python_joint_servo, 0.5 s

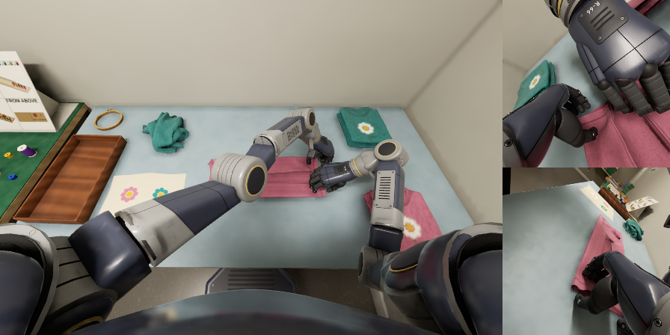R joints 59 24 -41 86 59 -111 -93, 388 -260 17, 0 8 -100, 0 100 8, 37, tips 15 21 124, 21 73 125, 4 73 125, -13 74 121, -27 75 109. L joints -40 72 26 2 7 -55 -66, 508 -261 16, 0 4 -100, 0 100 4, 38, tips 15 -20 124, 21 -73 125, 4 -73 125, -12 -73 122, -28 -75 109. Torso joints 584. Base. Head 0 58. Camera 101 -2 630, 53 0 -85, 0 -100 0
right.servo_j([1.036, 0.427, -0.723, 1.492, 1.035, -1.938, -1.627])
right.gripper.move(0.037)
right.move_thumb(0.015, 0.021, 0.124)
right.move_index(0.021, 0.073, 0.125)
right.move_middle(0.004, 0.073, 0.125)
right.move_ring(-0.013, 0.074, 0.121)
right.move_little(-0.027, 0.075, 0.109)
left.servo_j([-0.698, 1.254, 0.462, 0.040, 0.119, -0.959, -1.147])
left.gripper.move(0.038)
left.move_thumb(0.015, -0.020, 0.124)
left.move_index(0.021, -0.073, 0.125)
left.move_middle(0.004, -0.073, 0.125)
left.move_ring(-0.012, -0.073, 0.122)
left.move_little(-0.028, -0.075, 0.109)
torso.move(0.584)
base.move(0.000, 0.000, 0.000)
head.move(-0.001, 1.012)

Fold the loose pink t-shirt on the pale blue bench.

right.servo_j([1.031, 0.420, -0.723, 1.484, 1.037, -1.929, -1.630])
right.gripper.move(0.017)
right.move_thumb(0.015, 0.025, 0.124)
right.move_index(0.021, 0.067, 0.125)
right.move_middle(0.004, 0.066, 0.125)
right.move_ring(-0.013, 0.067, 0.121)
right.move_little(-0.028, 0.067, 0.109)
left.servo_j([-0.704, 1.223, 0.466, 0.095, 0.123, -0.987, -1.155])
left.gripper.move(0.023)
left.move_thumb(0.015, -0.028, 0.125)
left.move_index(0.021, -0.065, 0.126)
left.move_middle(0.004, -0.066, 0.125)
left.move_ring(-0.012, -0.065, 0.122)
left.move_little(-0.028, -0.069, 0.109)
